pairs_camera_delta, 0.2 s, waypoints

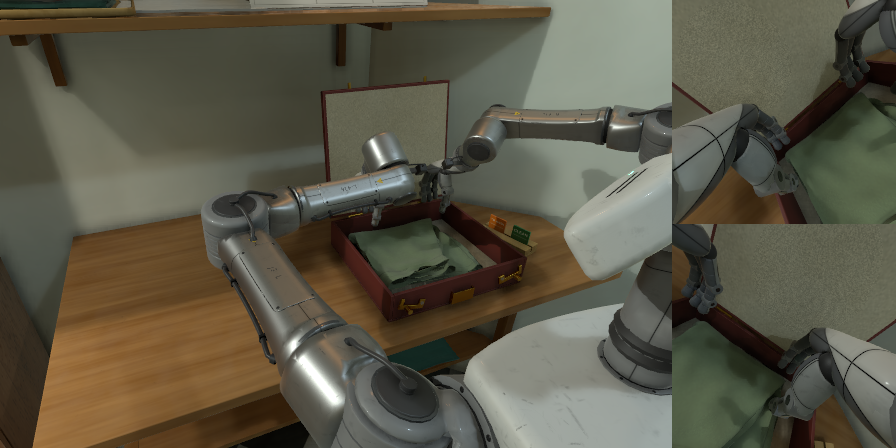R 258 -57 1114, -4 85 52, -41 -49 77, 48, tips 13 19 134, 25 83 136, 6 83 136, -11 84 132. L 90 -25 1051, 1 84 54, 22 52 -82, 48, tips 13 -19 134, 25 -83 136, 7 -83 136, -12 -83 131. Base. Camera 659, 1 -86 -52

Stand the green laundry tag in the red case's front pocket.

R: position x=+17 y=-11 z=-12 rotation rx=-0.1 ry=+3.0 rz=+0.9 grip=+3 thumb thumb_x=+0 thumb_y=-2 thumb_z=+0 index index_x=+0 index_y=+1 index_z=+0 middle middle_x=+0 middle_y=+1 middle_z=+0 ring ring_x=+0 ring_y=+1 ring_z=+0 | L: position x=-7 y=-8 z=-21 rotation rx=+0.4 ry=+0.2 rz=+0.7 grip=+3 thumb thumb_x=+0 thumb_y=+2 thumb_z=+0 index index_x=+0 index_y=-1 index_z=+0 middle middle_x=+0 middle_y=-1 middle_z=+0 ring ring_x=+0 ring_y=-2 ring_z=+0
